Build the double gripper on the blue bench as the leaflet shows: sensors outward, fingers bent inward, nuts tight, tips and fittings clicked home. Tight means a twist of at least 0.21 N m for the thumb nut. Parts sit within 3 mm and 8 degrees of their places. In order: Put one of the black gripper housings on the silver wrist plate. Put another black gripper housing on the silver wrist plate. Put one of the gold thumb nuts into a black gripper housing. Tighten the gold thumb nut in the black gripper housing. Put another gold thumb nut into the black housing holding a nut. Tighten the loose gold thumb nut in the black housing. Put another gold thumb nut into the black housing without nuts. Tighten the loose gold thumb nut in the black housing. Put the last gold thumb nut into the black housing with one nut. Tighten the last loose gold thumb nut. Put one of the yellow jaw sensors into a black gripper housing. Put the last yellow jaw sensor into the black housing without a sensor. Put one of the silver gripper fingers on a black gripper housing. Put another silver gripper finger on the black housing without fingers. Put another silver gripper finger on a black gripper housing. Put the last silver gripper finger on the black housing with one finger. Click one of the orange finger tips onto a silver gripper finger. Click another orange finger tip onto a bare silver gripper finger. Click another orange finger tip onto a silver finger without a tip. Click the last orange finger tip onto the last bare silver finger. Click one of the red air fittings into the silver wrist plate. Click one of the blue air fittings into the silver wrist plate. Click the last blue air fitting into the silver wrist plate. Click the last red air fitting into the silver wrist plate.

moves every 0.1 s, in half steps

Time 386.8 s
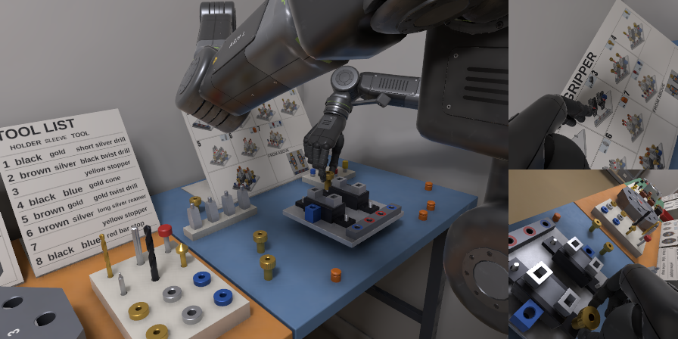C521 R540583454499600499435499424015t515526624i515567625m506545570r490542562l478540556e620538437 L485544481500600500504500400096t515512623i521394624m504394625r487393622l472396602e486521383

Rt496498500i504503500
Rt489501500i510499500
Rt485505500i514494500
Rt487507500i513493500
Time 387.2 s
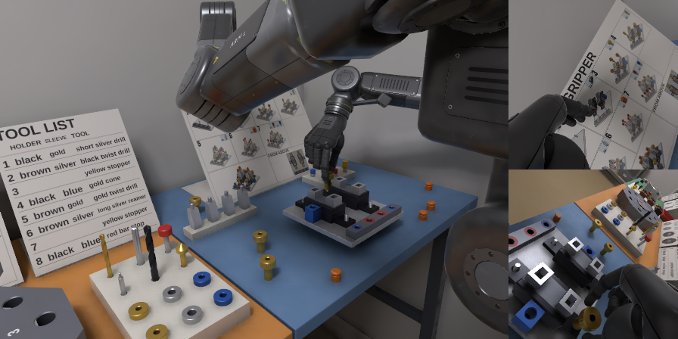C521 R541583454499600499435499424016t505525625i526567625m506545570r490542562l478540556e620538437 L485544481500600500504500400096t515512623i521394624m504394625r487393622l472396602e487520383

Rt496509499i505491499
Rt506514499i496487497
Rt512517497i491482494
Rt515511499i492487496
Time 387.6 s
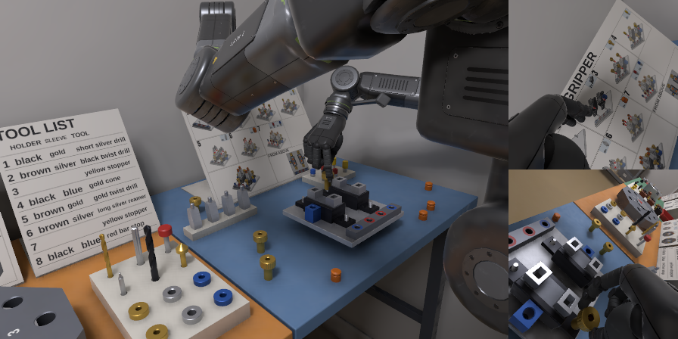C521 R540583454499600500435499424002t501534624i529558625m506545570r490542562l478540556e620538437 L484544481500600500504500400096t515512623i521394624m504394625r487393622l472396602e487520383

hold
Rt515511498i494487495
Rt515513496i494487494
Rt515514495i494486493
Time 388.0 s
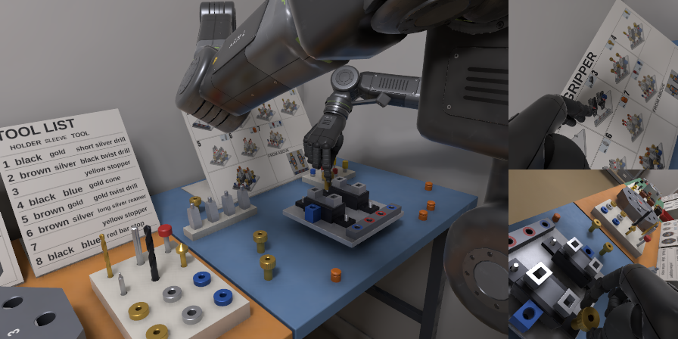C521 R540583454499600499435499424006t504531624i526561626m506545570r490542562l478540556e620538437 L484544481500600500504500400096t515512623i521394624m504394625r487393622l472396602e487521383

Rt515515495i494485494
Rt514517495i495484494
Rt514518494i496484494
hold
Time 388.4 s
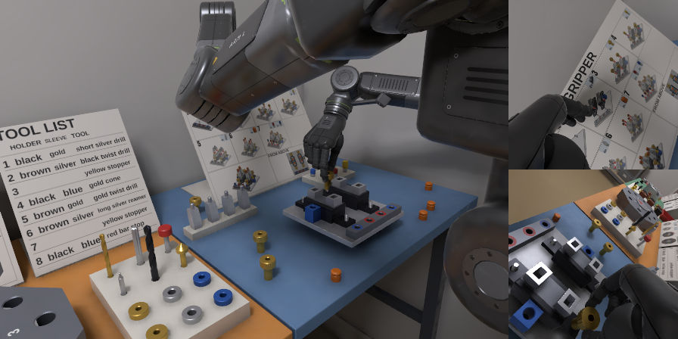C521 R540583454499600499435499424011t510528625i518564626m506545570r490542562l478540556e620538437 L485544481500600500504500400096t515512623i521394624m504394625r487393622l472396602e487521383

Rt506500500i497501500
Rt503497500i498503500
Rt503496500i499505500
Rt499497499i502503499
